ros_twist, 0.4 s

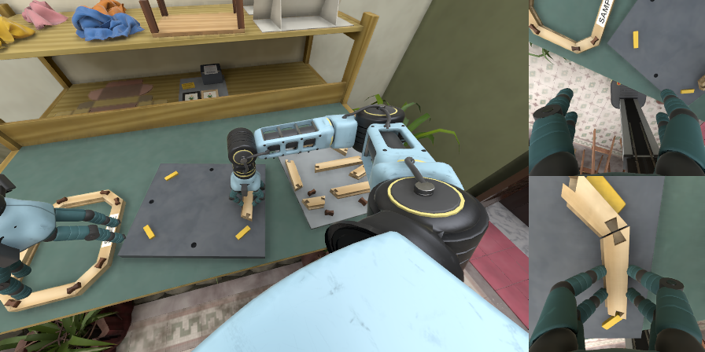R 393 -205 913, -1 0 -100, -63 -78 0, 24, tips 19 -20 130, 19 20 131, -19 20 131, -19 -20 131. L 384 146 1107, 0 0 -100, 0 -100 0, 112, tips 19 66 131, 19 -66 131, -19 -66 131, -19 66 131. Base. Head -39 52. Camera 113 -48 1431, 48 -39 -79, -62 -78 0

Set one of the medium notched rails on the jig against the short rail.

right_twist: {linear: {x: 0.006, y: -0.001, z: -0.011}, angular: {x: 0.00, y: 0.00, z: 0.00}}
right_gripper: {position: 0.009}
right_thumb: {thumb_x: 0.000, thumb_y: 0.000, thumb_z: 0.000}
right_index: {index_x: 0.000, index_y: 0.000, index_z: 0.000}
right_middle: {middle_x: 0.000, middle_y: 0.000, middle_z: 0.000}
right_ring: {ring_x: 0.000, ring_y: 0.000, ring_z: 0.000}
left_twist: {linear: {x: 0.000, y: 0.000, z: 0.000}, angular: {x: 0.00, y: 0.00, z: 0.00}}
left_gripper: {position: 0.112}
left_thumb: {thumb_x: 0.000, thumb_y: 0.000, thumb_z: 0.000}
left_index: {index_x: 0.000, index_y: 0.000, index_z: 0.000}
left_middle: {middle_x: 0.000, middle_y: 0.000, middle_z: 0.000}
left_ring: {ring_x: 0.000, ring_y: 0.000, ring_z: 0.000}
cmd_vel: {linear: {x: 0.000, y: 0.000}, angular: {z: 0.000}}
head: {pan: 0.00, tilt: 0.00}
